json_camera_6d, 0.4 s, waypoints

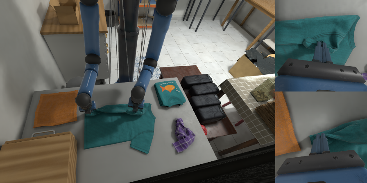R -322 126 929, -15 36 92, 97 -13 21, 3. L -17 124 937, -9 52 85, 99 17 0, 3. Base. Camera 900, 10 -58 -81
{"right": {"position": [-0.322, 0.126, 0.929], "rotation": [-0.193, -0.924, 0.330, 0.969, -0.127, 0.212], "gripper": 0.003}, "left": {"position": [-0.017, 0.124, 0.937], "rotation": [0.141, -0.839, 0.526, 0.986, 0.166, 0.000], "gripper": 0.003}, "base": [0.000, 0.000, 0.000]}

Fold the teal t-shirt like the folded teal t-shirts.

{"right": {"position": [-0.321, 0.143, 0.930], "rotation": [-0.179, -0.954, 0.242, 0.969, -0.128, 0.210], "gripper": 0.000}, "left": {"position": [-0.015, 0.163, 0.944], "rotation": [0.240, -0.887, 0.395, 0.970, 0.237, -0.057], "gripper": 0.001}, "base": [0.000, 0.000, 0.000]}
